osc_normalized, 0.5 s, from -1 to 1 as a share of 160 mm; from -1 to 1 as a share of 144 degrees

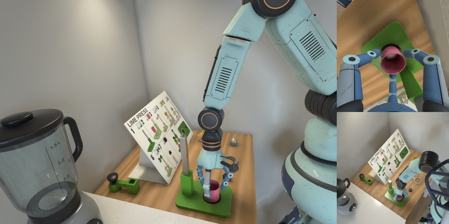R 335 162 897, 0 15 -99, 91 41 6, 60, tips 0 -40 146, 33 18 146, -32 18 146. Base. Camera 245 676 1402, 36 -85 -38, -93 -34 -11

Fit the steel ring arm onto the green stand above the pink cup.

[0.000, 0.000, 0.000, 0.000, 0.000, 0.000, -0.04, 0.000, -0.013, 0.000, 0.033, 0.015, 0.000, -0.032, 0.015, 0.000, 0.000, 0.000, 0.000]
